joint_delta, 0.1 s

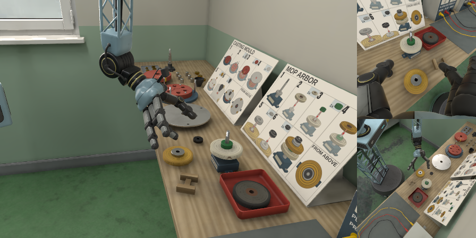R joints -8 51 9 128 78 -61 88, 611 -66 982, 38 -72 -58, -89 -46 -1, 117, tips 0 -71 176, 30 124 157, 0 69 178, -30 124 157. Torso joints 680. Base. Camera 137 -635 1372, 56 69 -45, 78 -62 2

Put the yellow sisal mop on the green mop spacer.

R486552509452570484505502t500499500m500500500r500499501 B500500500
